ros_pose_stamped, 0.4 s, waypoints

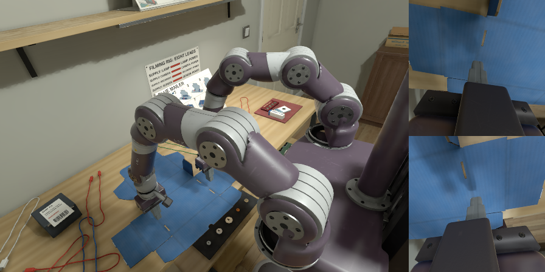R 437 -59 54, 1 0 -100, -21 -98 -1, 0. L 502 190 54, 0 0 -100, -21 -98 0, 0. Base. Camera 24 469 751, 50 -64 -58, -82 -56 -9
right_pose: {position: {x: 0.4370, y: -0.0590, z: 0.0544}, orientation: {x: -0.994, y: 0.106, z: -0.005, w: 0.003}}
right_gripper: {position: 0.0000}
left_pose: {position: {x: 0.5018, y: 0.1898, z: 0.0536}, orientation: {x: 0.994, y: -0.106, z: 0.000, w: 0.002}}
left_gripper: {position: 0.0000}
base: {forward: 0.0000, left: 0.0000, turn_left: 0.000}

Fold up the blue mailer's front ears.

right_pose: {position: {x: 0.3611, y: -0.1067, z: 0.0537}, orientation: {x: -0.994, y: 0.106, z: 0.003, w: 0.001}}
left_pose: {position: {x: 0.4473, y: 0.2727, z: 0.0553}, orientation: {x: 0.994, y: -0.106, z: 0.005, w: 0.001}}
base: {forward: 0.0000, left: 0.0001, turn_left: 0.001}
